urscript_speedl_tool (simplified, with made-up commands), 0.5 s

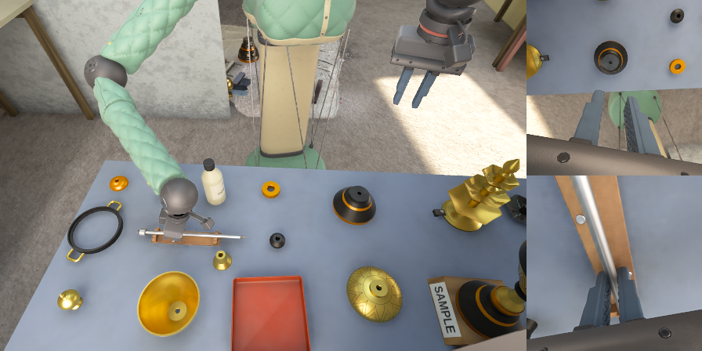R -256 769 394, -26 96 1, -6 0 -100, 10. L 274 339 457, 0 100 0, -95 0 33, 23. Base. Camera 792, 0 78 62, 100 0 0

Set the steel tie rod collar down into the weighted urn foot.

right: speedl(in_tool([0.047, -0.022, -0.167, -0.01, 0.25, -0.04]), a=5)
right: rq_move(255)
left: speedl(in_tool([-0.001, 0.000, 0.000, 0.00, 0.00, 0.00]), a=5)
left: rq_move(201)
set_base([0.000, 0.000, 0.000])
